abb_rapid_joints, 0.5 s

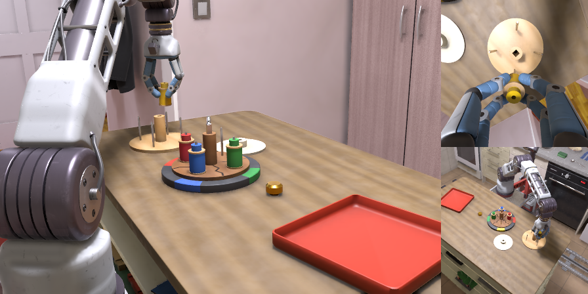R joints -56 42 59 0 79 -89, 691 577 130, 0 1 -100, -82 57 0, 12, tips 19 -13 146, 18 15 146, -18 11 146, -18 -11 146. Torso joints 323. Base. Camera 251 -664 373, 42 86 -30, 90 -44 -4
MoveAbsJ [-56.4,42.1,58.7,0.2,79.0,-89.2], vmax, fine, tool0;
g_MoveTo 12.3;
Set_thumb [19.2,-13.5,146.5];
Set_index [18.4,14.9,145.7];
Set_middle [-18.4,10.6,145.6];
Set_ring [-18.4,-10.8,145.5];
Set_torso [323.4];
Set_base [0.0,0.0,0.0];

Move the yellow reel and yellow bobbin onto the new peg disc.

MoveAbsJ [-56.5,42.3,59.6,0.3,77.5,-89.1], vmax, fine, tool0;
g_MoveTo 0.2;
Set_thumb [18.2,-3.5,142.5];
Set_index [19.4,1.9,140.7];
Set_middle [-17.4,1.6,142.6];
Set_ring [-17.4,-2.8,142.6];
